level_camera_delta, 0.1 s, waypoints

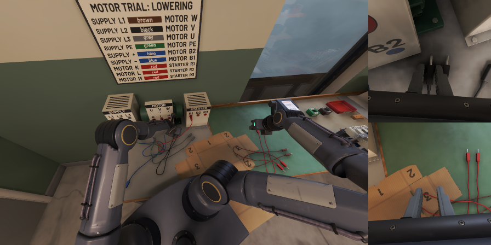R 376 534 386, 2 89 46, 100 0 -4, 24. L -63 732 496, 13 88 45, 96 0 -28, 18. Base. Head -31 52. Camera 749, 0 78 62, 100 0 0

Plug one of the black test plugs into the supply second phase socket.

R500500500 L499502494500499500500 B500500500 E502499
